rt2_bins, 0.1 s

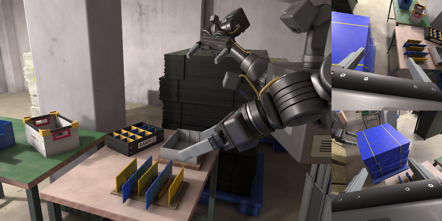R 407 -69 590, 57 68 -46, 80 -59 10, 106. L 464 388 456, 73 -39 -56, -48 -88 -1, 110. Camera 522 887 681, 2 -96 -30, -100 -2 0

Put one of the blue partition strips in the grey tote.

0 136 127 113 123 133 130 89 128 128 128 128 128 128 0
